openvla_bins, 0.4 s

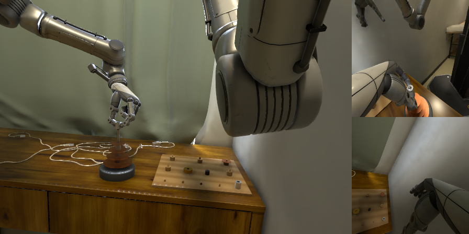R 184 -137 551, -7 98 18, 69 -8 72, 104, tips 9 -10 133, 25 112 135, 7 113 135, -11 113 131. L -179 29 674, -21 96 -17, -88 -11 46, 3, tips 18 -38 122, 19 -65 124, 7 -48 68, -11 -47 60. Camera 323, 7 -98 -18

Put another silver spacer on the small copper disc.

128 128 128 128 128 128 255 128 128 128 128 128 128 128 128 128 128 128 128 128 133 129 128 128 128 0 128 128 128 128 128 128 128 128 128 128 128 128
